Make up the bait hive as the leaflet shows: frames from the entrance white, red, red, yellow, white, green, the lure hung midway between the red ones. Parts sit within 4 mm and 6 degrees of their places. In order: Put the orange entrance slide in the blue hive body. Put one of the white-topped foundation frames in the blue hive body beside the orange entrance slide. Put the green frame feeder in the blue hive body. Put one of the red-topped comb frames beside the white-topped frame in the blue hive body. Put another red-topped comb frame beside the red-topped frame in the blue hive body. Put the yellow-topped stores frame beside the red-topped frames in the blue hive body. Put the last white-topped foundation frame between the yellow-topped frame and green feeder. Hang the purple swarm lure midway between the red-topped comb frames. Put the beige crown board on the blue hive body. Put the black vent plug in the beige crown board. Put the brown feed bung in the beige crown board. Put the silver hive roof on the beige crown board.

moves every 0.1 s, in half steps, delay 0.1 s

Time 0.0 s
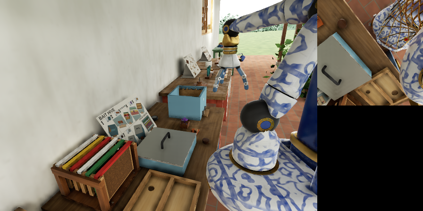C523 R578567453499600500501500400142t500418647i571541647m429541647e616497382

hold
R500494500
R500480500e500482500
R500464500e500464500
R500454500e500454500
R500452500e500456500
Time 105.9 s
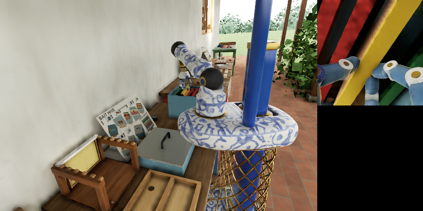C523 R546616603501600498409502541012t500477646i507507642m494507642e530529529

R500526500
R500522500t500517492i497491497m501491498e495516505
Rt500500501i499500500m501500500e492510501
Rt500499500i501500500m499500500
R500496498t500499500i502500500m498500500
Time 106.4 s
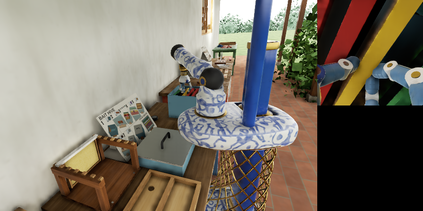C523 R546622603501600498409501541013t500476647i507507643m493508643e530533530

Rt500499499i503500500m498500500
Rt500498499i503501500m497501500
Rt500496500i504501500m496501500
Rt500496500
Rt500496500m499500500
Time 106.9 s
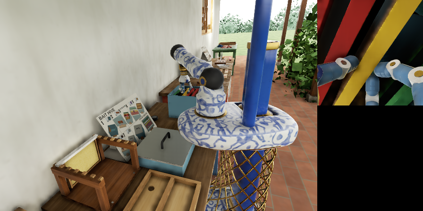C523 R546622603501600498409501541019t500475646i511509643m490509643e529533530

Rt500496500i501500500
Rt500495501i499500500
Rt500495501i499500500
hold
Rt500495502
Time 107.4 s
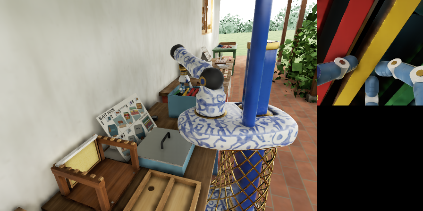C523 R546622603501600498409501541021t500474645i512509643m489509643e529533530

Rt500494502
R502492498
R502476498
R502452498t500492501i507503502m492503502
R502426498i510504503m490504503
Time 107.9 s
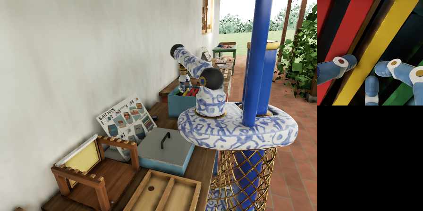C523 R546620603501600498409502541023t500470647i512509643m489509643e529532529

R497410496t500501500i510504503m490504503
R488406486t500506500i507502502m493503502
R473420470i504501501
R454444448m497501501
R440470430498500502500t500502499e449448437
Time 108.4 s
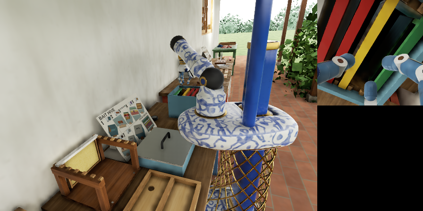C523 R543598600501600499409501541039t500470647i523513646m478514646e528519523

R432488419i501501500
R428496414500500502500
R426500414
R426500414500500502500
R428500414
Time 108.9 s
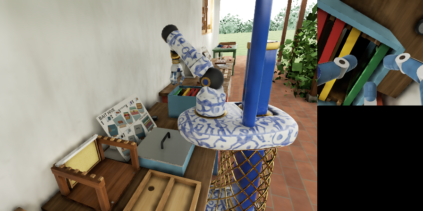C523 R526594579499600499409499541039t500472646i524514646m476514647e516505504

R428500414e473470424
R426500414500500502500e477474425
R426500414
R426500414
R428498414500500502500
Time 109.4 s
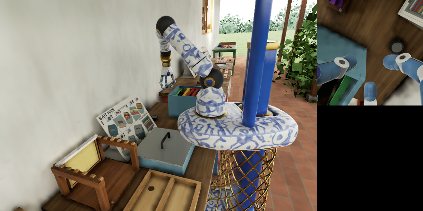C523 R507595556497600500409498541039t500472646i524514646m476514647e511496483

R426498414
R428500414
R428500416500500502500e496490439
R426500414e496492439
R428500414499498504500e499496443
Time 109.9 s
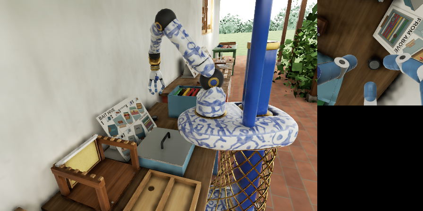C523 R488594532496600501409496541039t500472646i524514646m476514647e510491465

R426500414
R426500414500500502500
R428498416500500502500
R428500414
R428500414499500504500
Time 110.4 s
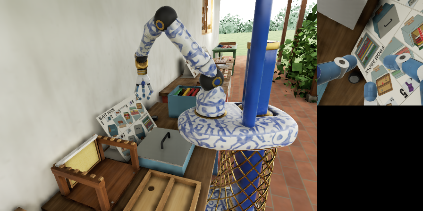C523 R469594509495600501409495540039t500472646i524514646m476514647e510490450

R426500414
R428500416e488518452
R426500414500500502500e486522450
R428500414501500504500e488522454
R428500414
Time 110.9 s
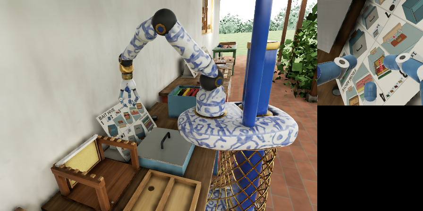C523 R450594486494600502409493541039t500472646i524514646m476514647e507495437

R428500414
R426500414500498502500
R426500414499498504500
R428500412
R428500416499500504500e478542467
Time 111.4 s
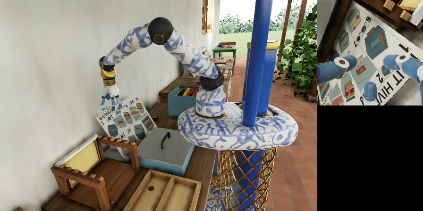C523 R431594463492600502409492540039t500472646i524514646m476514647e503502427

R428500416501500504500
R428500414
R428500416499500504500
R428508418
R429518421499500504500
